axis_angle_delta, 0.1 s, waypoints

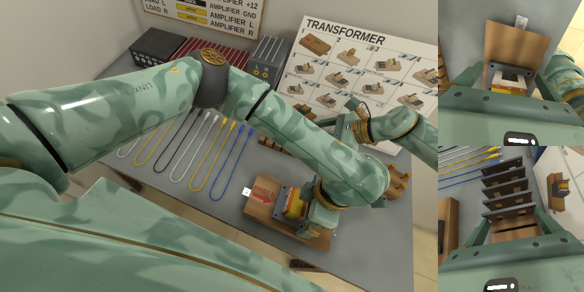R 554 -84 52, 0 71 -71, 100 1 0, 95. L 329 -119 61, -1 -1 -100, -100 -1 1, 110. Base. Head 25 60. Camera 128 28 576, 46 22 -86, 43 -90 0

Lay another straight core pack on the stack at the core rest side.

right position: 0.0 0.0 6.0; rotation: -0.03 0.72 -0.70 5.1; gripper: 8.5
left position: 1.1 7.1 3.0; rotation: 0.28 -0.06 0.96 11.9
base: 0.0 0.0 0.0
head: 0.1 -0.1
